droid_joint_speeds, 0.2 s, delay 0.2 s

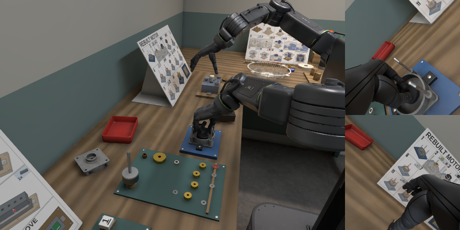R joints 119 39 -110 107 75 -68 72, 553 -123 161, 0 0 -100, 100 0 0, 81, tips 13 -10 103, 18 89 104, 3 90 105, -11 90 102, -24 88 86. L joints 107 48 -116 123 54 -63 83, 502 142 48, 1 0 -100, -100 8 -1, 3, tips 12 -28 104, 13 -51 105, 5 -36 62, -8 -34 56, -18 -33 50. Torso joints 641. Base. Camera 433 777 482, 23 -83 -51, -96 -28 2

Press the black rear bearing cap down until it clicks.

[0.01, 0.02, 0.00, 0.04, -0.01, -0.01, 0.02, 0.00, 0.000, 0.000, 0.000, 0.000, 0.000, 0.000, 0.000, 0.000, 0.000, 0.000, 0.000, 0.000, 0.000, 0.000, 0.000, 0.15, 0.05, 0.09, 0.04, 0.22, -0.08, -0.13, 0.74, 0.001, 0.012, -0.003, 0.000, -0.006, 0.000, 0.000, 0.000, 0.000, 0.000, 0.000, 0.000, 0.000, 0.000, 0.000, 0.001, 0.000, 0.000, 0.00]
